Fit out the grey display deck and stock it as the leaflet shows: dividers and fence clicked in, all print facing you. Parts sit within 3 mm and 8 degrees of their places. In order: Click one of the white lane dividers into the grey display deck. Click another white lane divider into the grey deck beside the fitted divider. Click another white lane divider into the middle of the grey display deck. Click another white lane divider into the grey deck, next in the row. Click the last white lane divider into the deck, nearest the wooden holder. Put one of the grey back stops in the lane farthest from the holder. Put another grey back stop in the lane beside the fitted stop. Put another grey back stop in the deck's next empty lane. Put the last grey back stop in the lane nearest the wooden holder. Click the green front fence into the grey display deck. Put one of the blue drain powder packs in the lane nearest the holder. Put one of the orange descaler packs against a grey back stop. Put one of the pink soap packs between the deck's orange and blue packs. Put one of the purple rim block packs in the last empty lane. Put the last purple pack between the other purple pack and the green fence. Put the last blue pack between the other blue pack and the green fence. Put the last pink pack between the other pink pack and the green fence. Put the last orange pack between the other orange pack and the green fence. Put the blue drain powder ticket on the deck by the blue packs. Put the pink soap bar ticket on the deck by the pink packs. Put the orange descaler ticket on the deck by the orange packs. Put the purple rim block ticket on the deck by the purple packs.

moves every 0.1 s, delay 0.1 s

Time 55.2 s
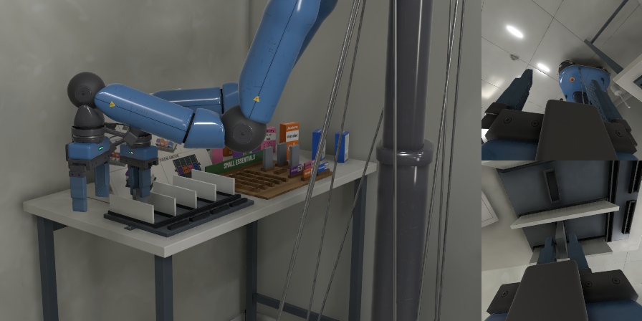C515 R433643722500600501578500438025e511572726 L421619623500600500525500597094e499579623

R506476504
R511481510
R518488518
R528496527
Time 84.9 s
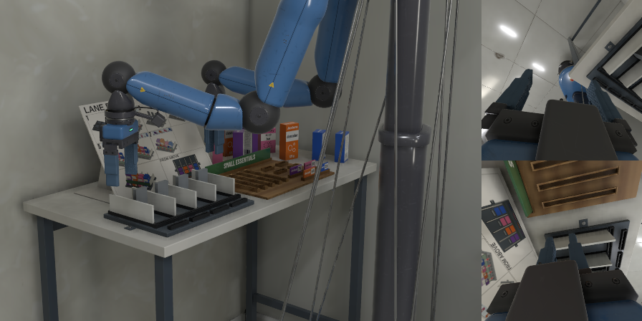C515 R480633793500600500578500437025e557583774 L430619667500600500526500597094e508579668

R524505556
R524506557
R523506557
R522507555
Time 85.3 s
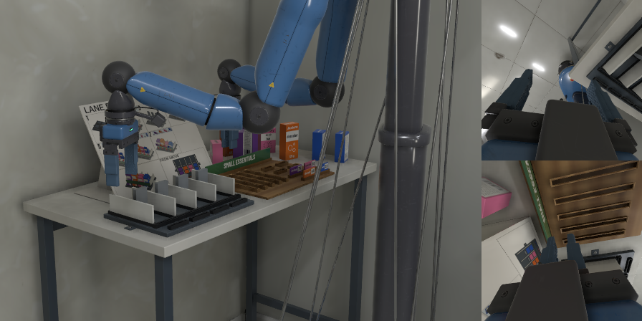C515 R492635822500600500578500437020e558583778 L430619667500600500526500597094e508579668

R521510551
R517513542
R511515528
R506515516
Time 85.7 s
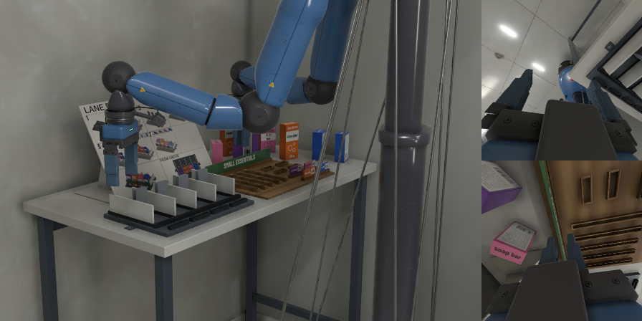C515 R500640840500600500578500437020e555582783 L430619668500600500526500597094e508579668

R502512507
R501507502
hold
hold
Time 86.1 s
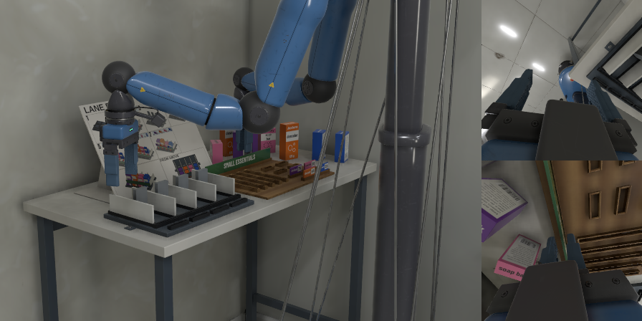C515 R502645845500600500578500437020e554582785 L430619667500600500526500597094e508579668

hold
R499512500
R499523499
R499520499
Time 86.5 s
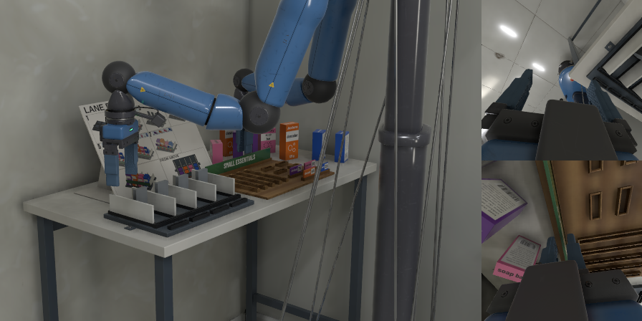C515 R501647845500600500578500437020e554582785 L430619667500600500526500597094e508579668

R500512500500500500480
hold
R501501500
hold
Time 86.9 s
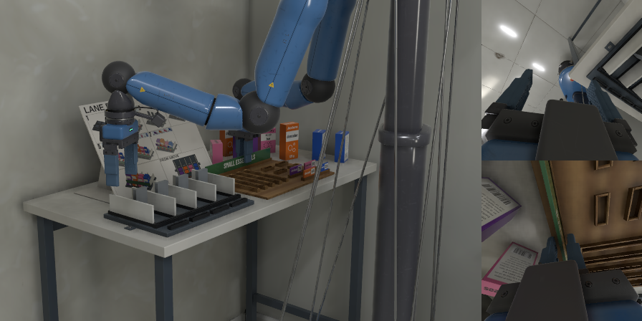C515 R501653845500600500578500437020e553582786 L430619668500600500526500597094e508579668

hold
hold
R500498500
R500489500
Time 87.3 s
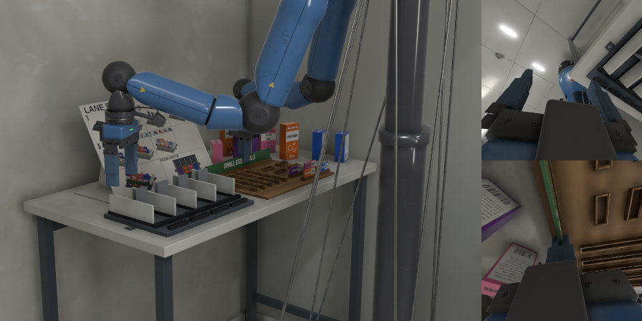C515 R501653845500600500578500437004e554582785 L430619667500600500526500597094e508579668

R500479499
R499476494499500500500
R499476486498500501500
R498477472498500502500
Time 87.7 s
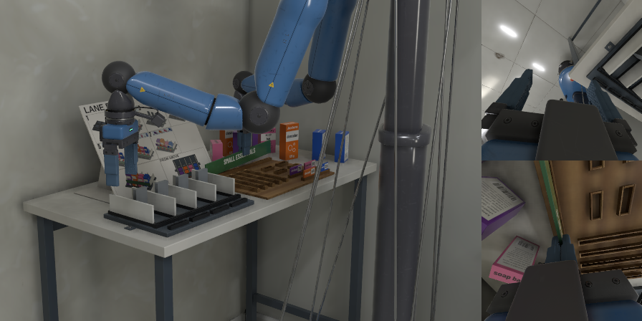C515 R501645843500600499578500437006e555582783 L430619668500600500526500597094e508579668

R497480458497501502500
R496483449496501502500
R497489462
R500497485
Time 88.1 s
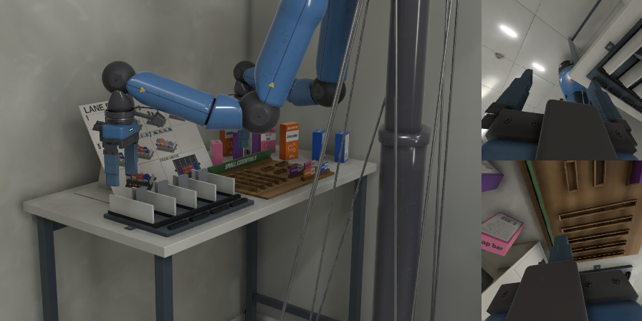C515 R500636825497600496577500437000e562583775 L430619667500600500526500597094e508579668

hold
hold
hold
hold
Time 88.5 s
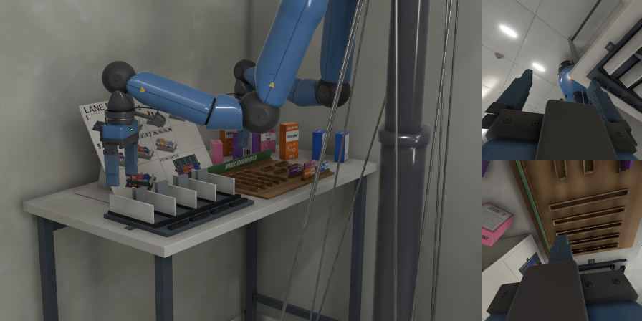C515 R500636823497600495577499437000e563584774 L430619668500600500526500597094e508579668

R500499499
R501499505500500500540
R502500517501500499540
R502501529502500499540
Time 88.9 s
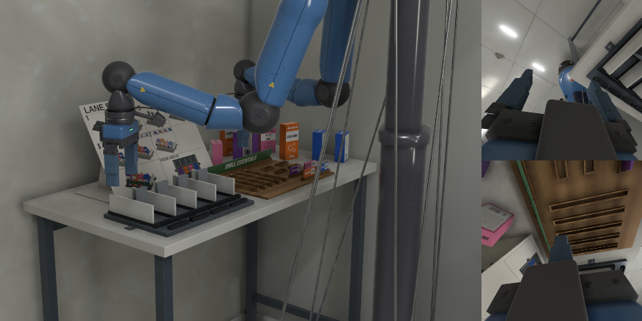C515 R500636825497600495577499437000e561583776 L430619667500600500526500597094e508579668

R502502539503499498540
R503504538503499498531
R503507529502500499500
R502511519502500499500
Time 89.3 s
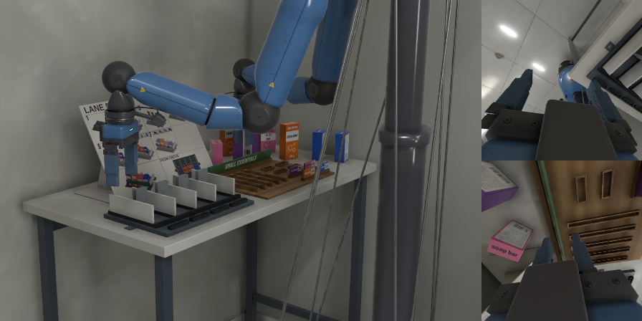C515 R501638840499600499578500437044e555582783 L430619668500600500526500597094e508579668

R501515510
R501514504
R500510501
R500506500
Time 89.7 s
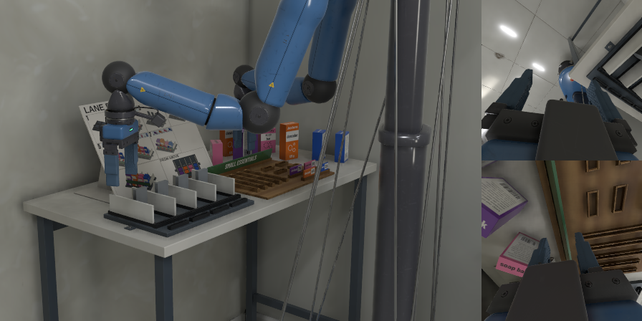C515 R501644845500600500578500437044e554582785 L430619667500600500526500597094e508579668

hold
hold
hold
R500512500
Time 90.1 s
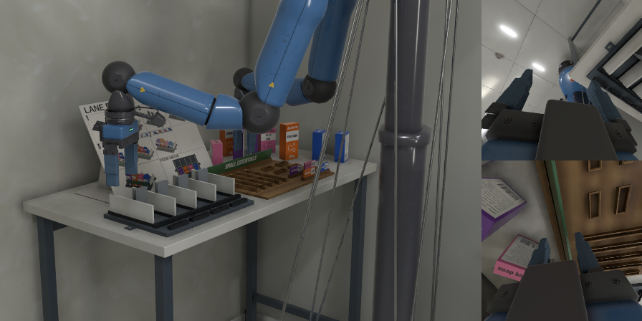C515 R501645845500600500578500437044e554582785 L430619667500600500526500597094e508579668

R500523501
R500520501
R500512500500500500460
R500505500500500500460
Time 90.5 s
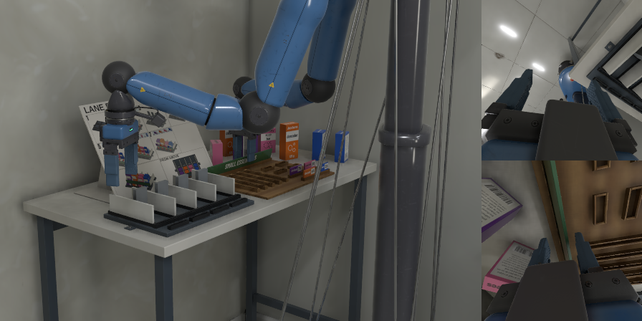C515 R501653845500600500578500437044e554582785 L430619667500600500526500597094e508579668

R500501500500500500460
hold
hold
hold
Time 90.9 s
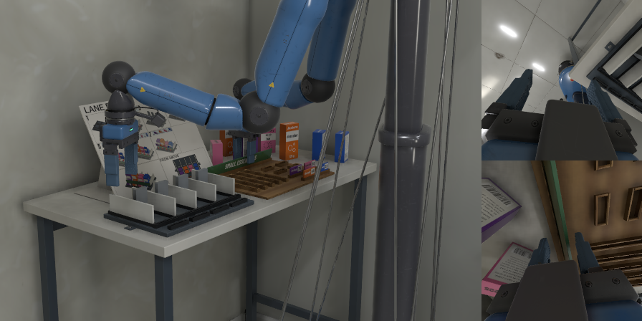C515 R501653845500600500578500437044e553582786 L430619667500600500526500597094e508579668

hold
R500500500500500500464
hold
hold
